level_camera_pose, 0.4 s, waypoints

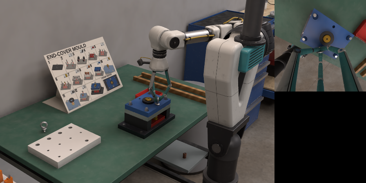R 109 745 1531, 0 100 0, 61 0 79, 1, tips 0 -8 198, 7 -1 197, -4 4 197. Base. Camera 1735, 1 42 91, 100 -3 0
R527686633500600500561500579001t500500500i500500500m500500500 B500500500

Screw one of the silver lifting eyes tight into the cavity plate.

R527686633501600500561499579027t500484501i515513503m486507502
